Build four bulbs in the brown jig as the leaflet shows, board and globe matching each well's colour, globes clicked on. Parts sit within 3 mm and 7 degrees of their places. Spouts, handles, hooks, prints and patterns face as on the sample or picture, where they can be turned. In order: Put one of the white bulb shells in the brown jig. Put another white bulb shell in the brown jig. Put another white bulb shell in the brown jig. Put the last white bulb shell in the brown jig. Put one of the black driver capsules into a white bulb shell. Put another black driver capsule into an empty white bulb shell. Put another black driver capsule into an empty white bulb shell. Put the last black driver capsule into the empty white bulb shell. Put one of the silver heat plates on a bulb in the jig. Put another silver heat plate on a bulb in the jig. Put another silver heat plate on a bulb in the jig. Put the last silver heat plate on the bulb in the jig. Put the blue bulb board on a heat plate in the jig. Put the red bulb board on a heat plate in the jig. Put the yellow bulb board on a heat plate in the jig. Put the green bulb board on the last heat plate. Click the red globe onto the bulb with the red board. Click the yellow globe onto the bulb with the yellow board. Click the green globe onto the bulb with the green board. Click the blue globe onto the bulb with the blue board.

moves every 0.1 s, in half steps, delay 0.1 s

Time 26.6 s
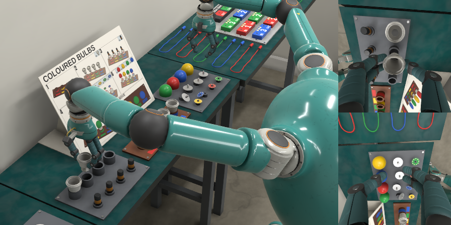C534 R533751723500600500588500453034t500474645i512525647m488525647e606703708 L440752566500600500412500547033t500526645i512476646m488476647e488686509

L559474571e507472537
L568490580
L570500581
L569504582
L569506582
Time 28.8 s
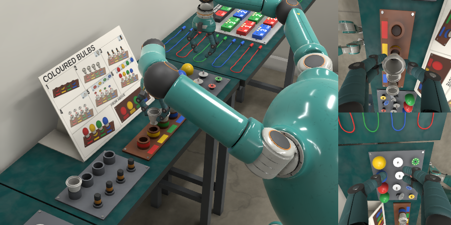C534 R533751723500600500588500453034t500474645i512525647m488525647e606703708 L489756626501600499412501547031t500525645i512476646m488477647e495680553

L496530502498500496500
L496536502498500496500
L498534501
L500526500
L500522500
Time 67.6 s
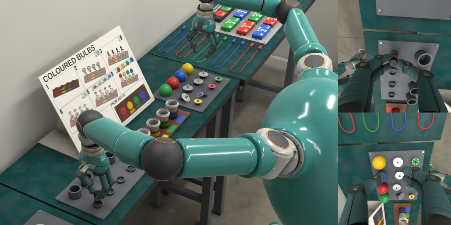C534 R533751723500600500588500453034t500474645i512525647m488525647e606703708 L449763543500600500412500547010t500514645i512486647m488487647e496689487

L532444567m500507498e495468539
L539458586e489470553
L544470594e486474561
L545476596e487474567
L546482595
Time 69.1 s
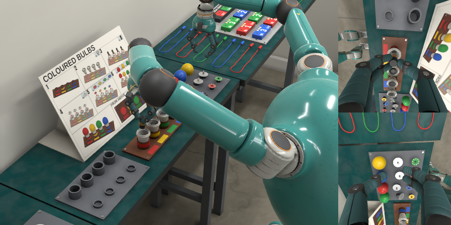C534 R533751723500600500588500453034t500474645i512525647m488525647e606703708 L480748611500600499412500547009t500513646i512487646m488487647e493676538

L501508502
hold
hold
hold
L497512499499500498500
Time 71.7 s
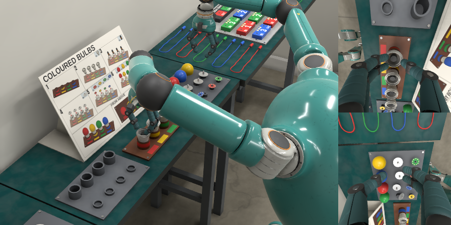C534 R533751722500600500588500453034t500474645i512525647m488525647e606703708 L480758611501600498412502547025t500522646i512479647m488479646e491681541

R510550488t500501500i500499500m500499500 L481472458
R510558488t500508498i500494498m500494498 L474472439e500484442
R505548493t500501500i500499500m500499500 L467474427502500499500e501484428
R503532496t500507498i500494498m500494498 L464476420
R501516497t500498501i500502501m500502501 L462482416501500502500
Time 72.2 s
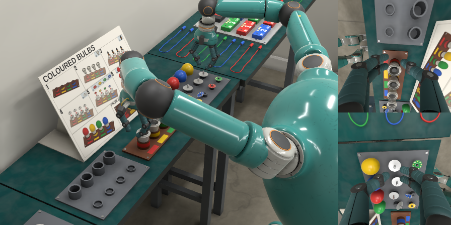C534 R535764720500600500588500453022t500480644i512519646m488519646e609706709 L473751597501600500412501547025t500522646i512479647m488479646e491678528

R500508500i500502501m500502501 L463486418
L466494425
L471502439
L482512460
L491518482
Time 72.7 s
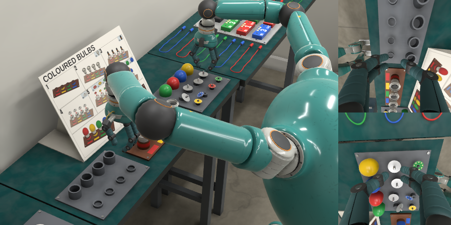C534 R535765720500600500588500453024t500479645i512520647m488520647e609707709 L464749577500600500412500547025t500522646i512479647m488479646e492679509

L497512495
hold
L500500500
hold
R500502500t500503500i500496500m500496500
R500512500t500504500i500495500m500495500
R500524500t500504500i500495500m500495500
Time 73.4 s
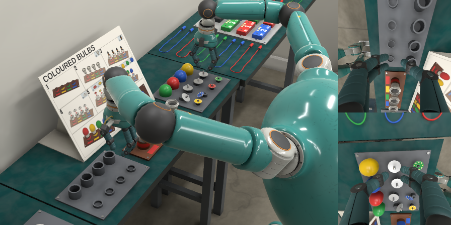C534 R535765720500600500588500453023t500479645i512520647m488520647e609707709 L464751576500600500412500547025t500522646i512479647m488479646e492680507

R499528498t500504500i500495500m500495500
R500522500t500504500i500495500m500495500
R500512500t500504500i500495500m500495500
Rt500504500i500495500m500495500
Rt500504500i500495500m500495500
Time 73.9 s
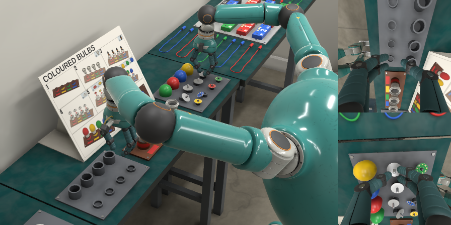C534 R535771720500600500588500453008t500486645i512512647m488512647e609708710 L464751576500600500412500547025t500522646i512479647m488479646e492680507

Rt500504500i500495500m500495500
Rt500504501i500495500m500495500
Rt500500501i500499499m500498499
Rt500502498i500497498m500498498
Rm500499499
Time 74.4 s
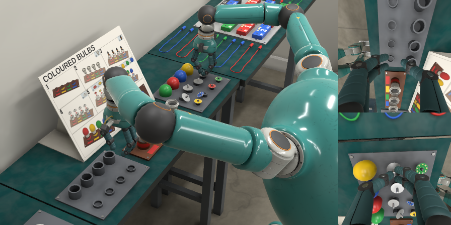C534 R535771720500600500588500453000t500490646i512508647m488506647e609708710 L464751576500600500412500547025t500522646i512479647m488479646e492680507

R500498500t500504498i500495499m500498500
R500482500i500496499
R497464495
R481460467
R465466435
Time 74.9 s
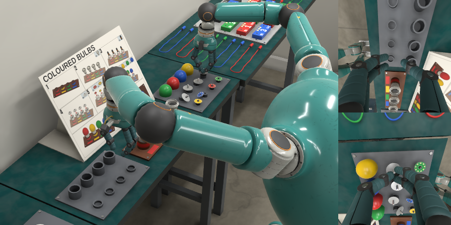C534 R535767720500600500588500453000t500491645i512507647m488504646e609707709 L464751576500600500412500547025t500522646i512479647m488479646e492680507

R455474415e461494495
R454480409e453490492
R453482407
R453484407498500501500
R452486406
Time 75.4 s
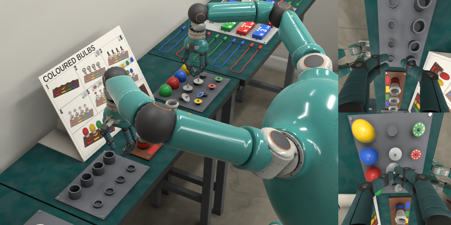C534 R524760698500600501588500453000t500491645i512507647m488503646e598706708 L464751576500600500412500547025t500522646i512479647m488479646e492680507

R452486406
R450486406
R450488406e427496472
R453488407e426490466
R453488407e428492460
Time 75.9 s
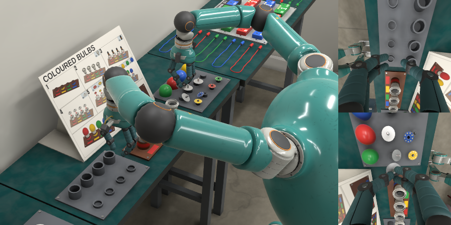C534 R511756672499600500588501453000t500491645i512507647m488503646e580706701 L464751576500600500412500547025t500522646i512479647m488479646e492680507

R452490406e427494454
R450492406
R451492408499500503500
R453492407
R452492406
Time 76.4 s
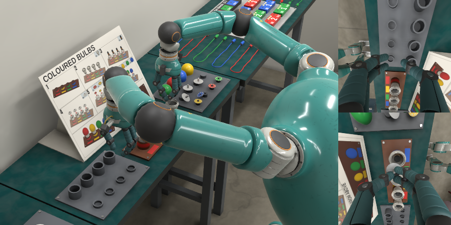C534 R497753644499600500588501453000t500491645i512507647m488503646e557705685 L464751576500600500412500547025t500522646i512479647m488479646e492680507

R451494408e438490426
R450496406e441492420
R451498408e446492415
R456504414
R462508425
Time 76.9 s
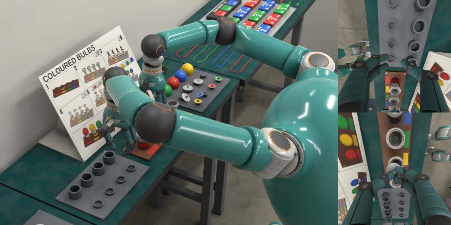C534 R485752621499600500588501453000t500491645i512507647m488503646e544703667 L464751576500600500412500547025t500522646i512479647m488479646e492680507

R475514452
R488518477
R495514494
hold
hold
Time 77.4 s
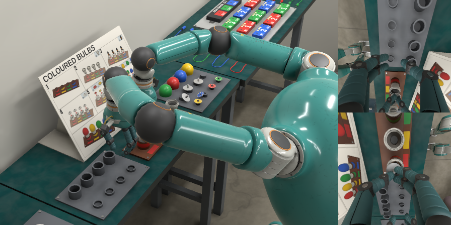C534 R480756610499600500588501453000t500491645i512507647m488503646e539705656 L464751576500600500412500547025t500522646i512479647m488479646e492680507

hold
hold
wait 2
R502506499503500492500
R504510498503500483500
R503512496501500484500
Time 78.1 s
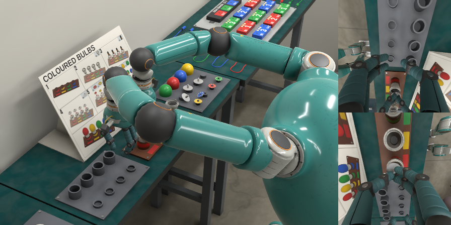C534 R480757610504600501588497453000t500491645i512507647m488503646e538706653 L464751576500600500412500547025t500522646i512479647m488479646e492680507

R500512500500500487500
R498512501i500495498
R500510500
hold
hold
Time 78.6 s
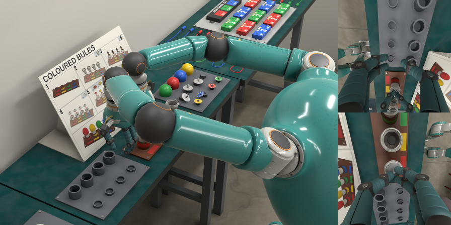C534 R480759610510599501588491453000t500491645i512507647m488503646e537707649 L464751576500600500412500547025t500522646i512479647m488479646e492680507

hold
R500502500t500501500i500497499
R500504500t500500499i500499500
Rt500499500i500502500m500502500
Rt500497500i500503500m500503500
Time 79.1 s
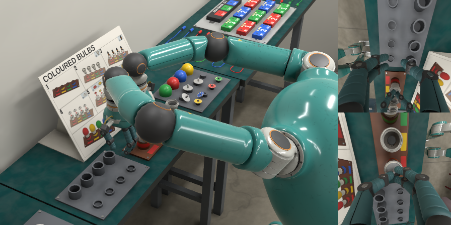C534 R480760610510599501588492453000t500490645i512508647m488503646e537708650 L464751576500600500412500547025t500522646i512479647m488479646e492680507

Rt500496500i500504500m500505500
Rt500492500i500509499m500511500
Rt500491500i500511499m500514500
R500498500m500512501
R500482500i500505500m500507501
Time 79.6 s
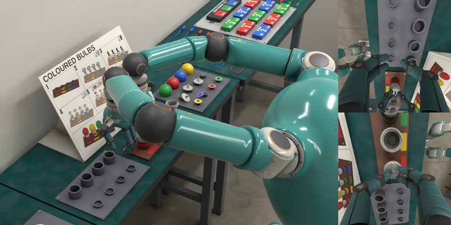C534 R480760610510599501588492453018t500481645i512517646m488515646e537708650 L464751576500600500412500547025t500522646i512479647m488479646e492680507

R501462502
R509444518
R520438539
R534452566501500502500e530470568 Le500500500
R545472585e544480590
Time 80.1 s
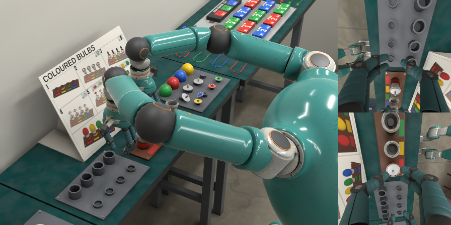C534 R483748615510600501588492453024t500479645i512520646m488520647e538702653 L464751576500600500412500547025t500522646i512479647m488479646e492680507

R550488594499500503500e553494599
R551498595e557504594
R552506597499500503500e561506588
R551506595
R552510597499500503500
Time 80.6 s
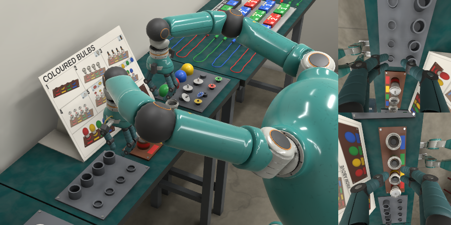C534 R496746641506600501588495453024t500479645i512520646m488520647e552700678 L464751576500600500412500547025t500522646i512479647m488479646e492680507

R551512595
R551514595499500503500e576504560
R550516594499500503500
R551518595502500504500
R551520595502500504500
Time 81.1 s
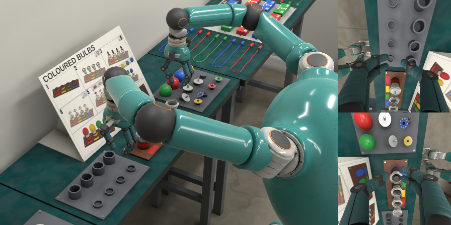C534 R510750667503600500588497453024t500479645i512520646m488520647e572703697 L464751576500600500412500547025t500522646i512479647m488479646e492680507

R550522594499500503500
R548524594499500503500
R548528594e574502523
R549530592501500502500
R544534583
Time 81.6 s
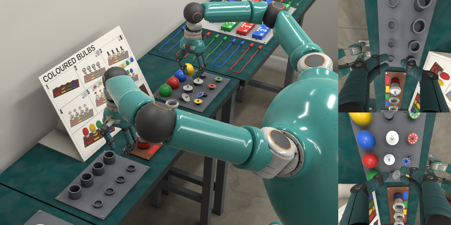C534 R523756693501600500588499453024t500479645i512520646m488520647e593705706 L464751576500600500412500547025t500522646i512479647m488479646e492680507

R537536573
R525534548
R511528521
R504518507
hold
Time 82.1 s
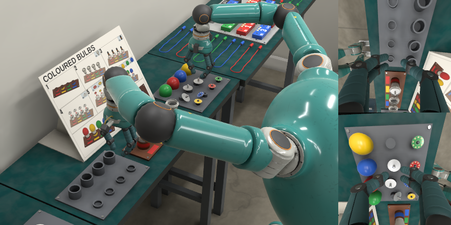C534 R530765706500600500588500453024t500479645i512520646m488520647e604707709 L464751576500600500412500547025t500522646i512479647m488479646e492680507

hold
R500500500
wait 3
R498514501t500504500i500496500m500495500
R498526501
R498528501t500504500i500496500m500495500
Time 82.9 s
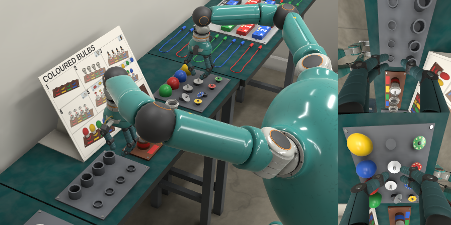C534 R529767707500600500588500453021t500481645i512519646m488518647e604708709 L464751576500600500412500547025t500522646i512479647m488479646e492680507

R500522500t500504500i500496500m500495500
R500512500t500504500i500496500m500495500
Rt500504500i500496500m500495500
Rt500504500i500496500m500495500
Rt500504500i500496500m500495500
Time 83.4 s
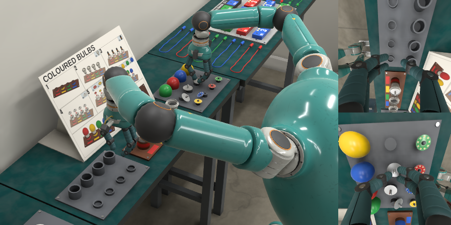C534 R529771707500600500588500453008t500487645i512513646m488511647e604710709 L464751576500600500412500547025t500522646i512479647m488479646e492680507

Rt500504500i500496500m500495500
Rt500504500i500495500m500495499
Rt500504500i500495500m500497499
Rt500499500i500499500m500499500
R500498500t500502499i500498499m500498500
